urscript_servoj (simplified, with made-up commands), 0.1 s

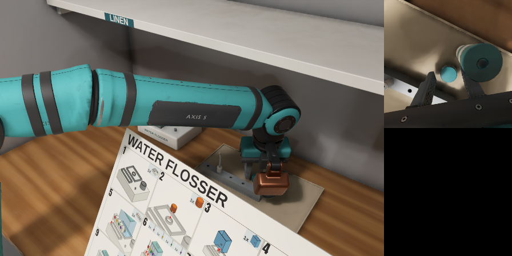R joints 31 9 96 12 70 108, 687 -320 894, 16 13 -98, 62 -79 0, 46. Camera 92 -566 1456, 65 51 -56, 62 -79 0
servoj([0.5341, 0.1636, 1.6786, 0.2053, 1.2262, 1.8806])
rq_move(149)

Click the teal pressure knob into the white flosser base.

servoj([0.5344, 0.1672, 1.6886, 0.2064, 1.2141, 1.8737])
